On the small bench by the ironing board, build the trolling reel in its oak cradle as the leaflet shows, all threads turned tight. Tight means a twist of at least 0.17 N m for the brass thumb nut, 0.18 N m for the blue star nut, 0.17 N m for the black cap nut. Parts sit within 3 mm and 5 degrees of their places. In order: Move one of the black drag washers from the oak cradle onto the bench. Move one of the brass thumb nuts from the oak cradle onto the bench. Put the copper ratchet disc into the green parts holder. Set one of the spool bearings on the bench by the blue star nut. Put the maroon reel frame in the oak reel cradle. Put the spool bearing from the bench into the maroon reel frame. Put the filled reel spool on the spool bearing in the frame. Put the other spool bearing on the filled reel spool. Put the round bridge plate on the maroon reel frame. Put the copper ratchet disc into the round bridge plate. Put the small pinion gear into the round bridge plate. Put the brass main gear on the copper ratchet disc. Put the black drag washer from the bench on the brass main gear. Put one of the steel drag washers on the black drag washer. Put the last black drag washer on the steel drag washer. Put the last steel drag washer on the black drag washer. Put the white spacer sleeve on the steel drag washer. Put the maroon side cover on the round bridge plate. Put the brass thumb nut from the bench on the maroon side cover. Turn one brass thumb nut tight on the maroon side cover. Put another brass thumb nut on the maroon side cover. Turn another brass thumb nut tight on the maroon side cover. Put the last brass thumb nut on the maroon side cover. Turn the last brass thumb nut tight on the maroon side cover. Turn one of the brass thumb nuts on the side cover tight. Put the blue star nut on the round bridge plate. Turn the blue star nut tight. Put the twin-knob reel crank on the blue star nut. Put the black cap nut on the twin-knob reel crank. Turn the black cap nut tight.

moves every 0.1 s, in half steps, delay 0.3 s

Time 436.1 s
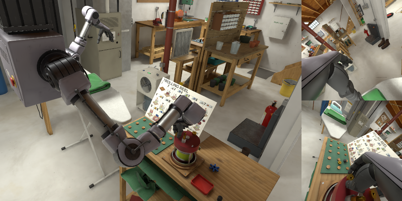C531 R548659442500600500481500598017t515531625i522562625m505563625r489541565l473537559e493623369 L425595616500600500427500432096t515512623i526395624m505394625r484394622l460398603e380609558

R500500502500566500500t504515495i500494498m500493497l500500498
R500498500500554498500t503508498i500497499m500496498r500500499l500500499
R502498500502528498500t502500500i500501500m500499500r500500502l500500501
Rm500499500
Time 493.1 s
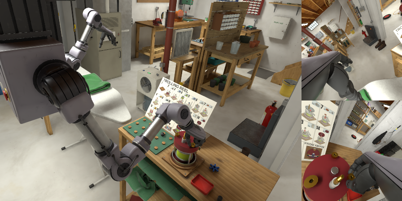C531 R565659424500600501600500509017t514532623i522563624m505564625r489540561l473538556e483647376 L434595591500600500427500432096t515512623i526395624m505394625r484394622l460398603e389610533

R500500498500390500500
R498500498500380500500
R498500498500380502500i500499500
R500498498502378502500i500498500
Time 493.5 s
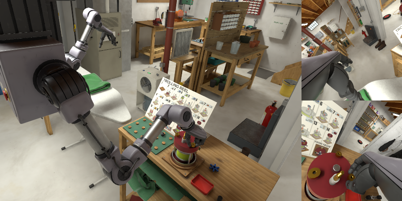C531 R565659424500600499591500542019t515530624i522564624m505565625r489540563l473538557e484645371 L434595591500600500427500432096t515512623i526395624m505394625r484394622l460398603e389609533

R502496498504382501500t500498500i500502501m500501500r500500503l500500503
R502496498504396501500i500499501
R500496500502424502500t501503500i500501501m500498500
R498498500500482502500t501514497i500495499m500493498r500500499l500500499
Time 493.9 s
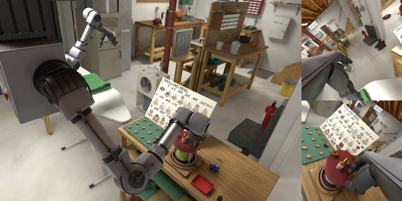C531 R564659424501600499528501596019t515530624i522563624m505565625r489540563l473538557e497632352 L434595591500600500427500432096t515512623i526395624m505394625r484394622l460398603e389609533

R500500502500540502500t502523493i499492497m500489496r500500497l500500497
R498502502500586502500
R499502504500610500500t502518494r500500497l500500498
R499500504500620500500t502515495m500492497r500500497l500500498
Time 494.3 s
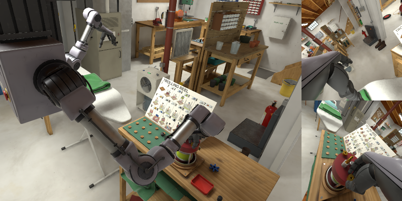C531 R565659424500600500493500600017t515531624i522562625m505563625r489540565l473538559e504628357 L434595591500600500427500432096t515512623i526395624m505394625r484394622l460398603e389609533

R501500504502620498500t502513496i500496499m500493498l500500498
R503500504502622498500t502512496i500497499m500494498r500500497l500500498
R500500502500620498500t501509498i500498500m500495499
R500500502498602500500t500503499i500499499m500498499r500500501l500500501
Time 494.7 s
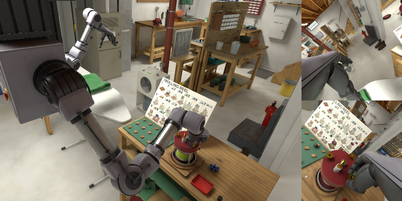C531 R565659424499600500565501576015t515532624i522562624m505563624r489540561l473538555e494635353 L434595591500600500427500432096t515512623i526395624m505394625r484394622l460398603e389609533

R500500502498576500500t499500500i500500499m500500499
R500500500498518498500t500499500i500500499m500500499
R498502498498460498500i500501500m500501500
R499502496498416500500t500499500
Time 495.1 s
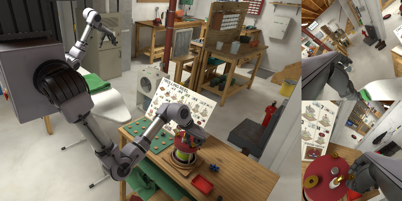C531 R565659425499600501600500509017t515532624i522563624m505564625r489540560l473538555e483647376 L434595591500600500427500432096t515512623i526395624m505394625r484394622l460398603e389610533

R500500500500392500500
R498498500500380500500
R498498498502378502500
R500498498502378502500i500499500
